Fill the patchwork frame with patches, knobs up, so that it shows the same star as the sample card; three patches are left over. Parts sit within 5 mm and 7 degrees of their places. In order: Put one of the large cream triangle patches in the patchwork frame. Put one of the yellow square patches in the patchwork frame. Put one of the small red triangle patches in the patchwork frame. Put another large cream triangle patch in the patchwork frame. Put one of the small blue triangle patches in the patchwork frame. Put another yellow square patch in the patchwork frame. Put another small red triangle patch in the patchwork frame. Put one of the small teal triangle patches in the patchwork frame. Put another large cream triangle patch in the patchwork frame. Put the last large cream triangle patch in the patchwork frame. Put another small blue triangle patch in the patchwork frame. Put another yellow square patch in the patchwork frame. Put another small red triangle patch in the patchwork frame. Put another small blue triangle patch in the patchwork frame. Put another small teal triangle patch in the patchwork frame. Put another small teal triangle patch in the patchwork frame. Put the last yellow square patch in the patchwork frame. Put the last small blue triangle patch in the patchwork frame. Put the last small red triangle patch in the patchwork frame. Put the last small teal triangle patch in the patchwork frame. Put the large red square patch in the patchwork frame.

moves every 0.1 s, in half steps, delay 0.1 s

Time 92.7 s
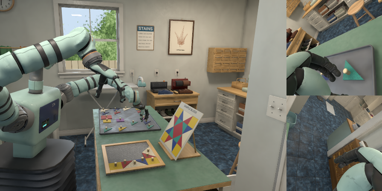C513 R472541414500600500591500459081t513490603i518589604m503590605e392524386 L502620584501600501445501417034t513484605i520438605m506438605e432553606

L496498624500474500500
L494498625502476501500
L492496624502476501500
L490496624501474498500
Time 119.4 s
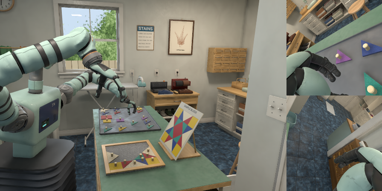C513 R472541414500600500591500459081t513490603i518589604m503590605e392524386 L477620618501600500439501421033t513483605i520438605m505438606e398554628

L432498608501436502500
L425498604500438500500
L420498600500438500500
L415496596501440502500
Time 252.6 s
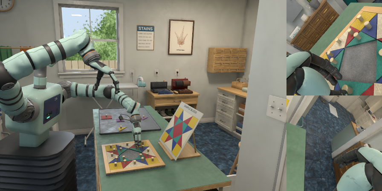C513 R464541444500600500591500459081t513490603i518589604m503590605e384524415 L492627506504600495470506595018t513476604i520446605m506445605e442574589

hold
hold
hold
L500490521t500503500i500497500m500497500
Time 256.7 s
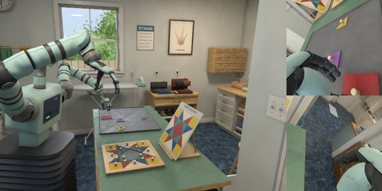C513 R464541445500600500591500459081t513490603i518589604m503590605e384524416 L427621637500600500417500555033t513484604i520438605m506438605e344543653

L496542499
L498546499t500495500i500505500m500505500
L500538500t500496500i500505500m500506500
L498526499t500496500i500504500m500505500
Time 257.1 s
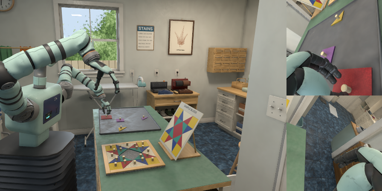C513 R464541445500600500591500459081t513490603i518589604m503590605e384524416 L427630637500600500417500555024t513479604i520443605m506443605e348544655

L496516499t500496500i500505500m500506500
L496508499t500496500i500505500m500506500
Lt500496500i500505500m500506500
Lt500496500i500505500
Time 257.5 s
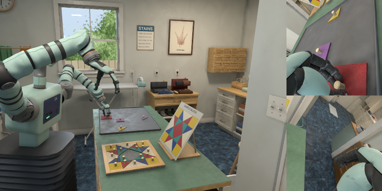C513 R464541445500600500591500459081t513490603i518589604m503590605e384524416 L427633638500600500417500555013t513474604i520448605m506450606e350546656

Lt500496500i500504500
Lt500496500
L498494499t500499500i500500499
L498478499m500502499
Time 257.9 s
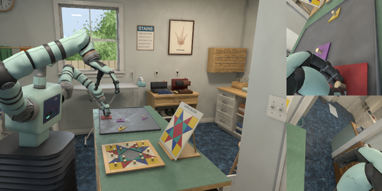C513 R464541445500600500591500459081t513490603i518589604m503590605e384524416 L427633638500600500417500555007t513471605i520452605m506453606e351546656

L498462499t500500499
L499448498
L499442498i500500501
L498462499m500501500
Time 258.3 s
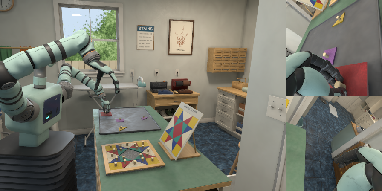C513 R464541445500600500591500459081t513490603i518589604m503590605e384524416 L427625638500600500417500555007t513472604i520452604m506453605e347544655

L498486499
hold
hold
hold
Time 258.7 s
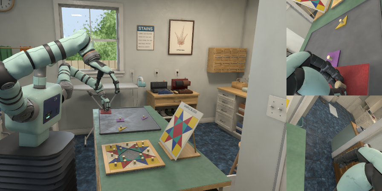C513 R464541445500600500591500459081t513490603i518589604m503590605e384524416 L427622638500600500417500555007t513472604i520451606m506453606e345543654

hold
L512490489500502500500
L530484475498504499500
L555482456499508498500
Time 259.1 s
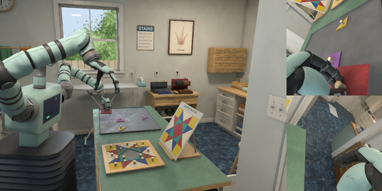C513 R464541445500600500591500459081t513490603i518589604m503590605e384524416 L429621636500600500417500556007t513472604i520451606m506454606e346543654

L575480437499512498500
L585486425499514498500
L584494418499514498500
L582496414499514498500
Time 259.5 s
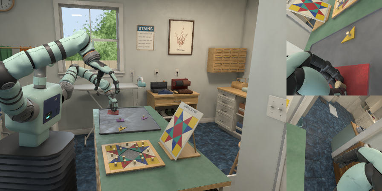C513 R464541445500600500591500459081t513490603i518589604m503590605e384524416 L446618622500600499423501564007t513472604i520451606m506454606e362545658

L578496410499514498500
L574496405497514495500
L571496402497514495500
L565494398499516496500e605534470
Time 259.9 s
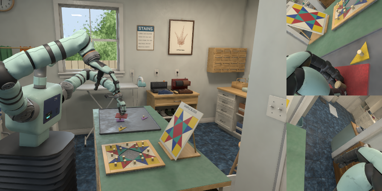C513 R464541445500600500591500459081t513490603i518589604m503590605e384524416 L461618604501600498429502571007t513472604i520451606m506454606e385554658

L560496397499516496500e602526459
L554496393499516498500
L549496391499516498500
L543496388497516497500
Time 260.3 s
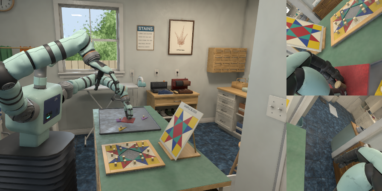C513 R464541445500600500591500459081t513490603i518589604m503590605e384524416 L477618579501600496440504580007t513472604i520451606m506454606e408561650

L538496386497516497500
L530496384497516495500
L524496382497514495500e566512417
L518496382499514498500e559508411
